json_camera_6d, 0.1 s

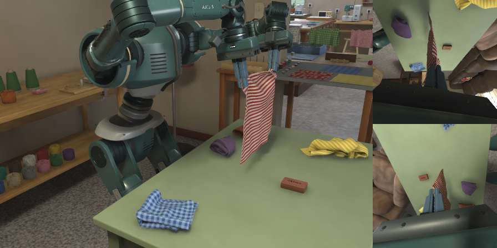R 160 -116 1013, 20 95 25, -81 2 59, 2. L 287 -185 1191, -12 98 -18, 79 -1 -61, 2. Base. Camera 1362, -2 -94 -35
{"right": {"position": [0.160, -0.116, 1.013], "rotation": [-0.551, 0.320, -0.771, -0.810, 0.017, 0.586], "gripper": 0.002}, "left": {"position": [0.287, -0.185, 1.191], "rotation": [0.596, 0.215, 0.774, 0.794, -0.013, -0.607], "gripper": 0.002}, "base": [0.000, 0.000, 0.000]}

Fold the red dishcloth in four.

{"right": {"position": [0.160, -0.116, 1.013], "rotation": [-0.551, 0.321, -0.770, -0.809, 0.017, 0.587], "gripper": 0.000}, "left": {"position": [0.287, -0.185, 1.191], "rotation": [0.595, 0.214, 0.775, 0.795, -0.013, -0.607], "gripper": 0.004}, "base": [0.000, 0.000, 0.000]}
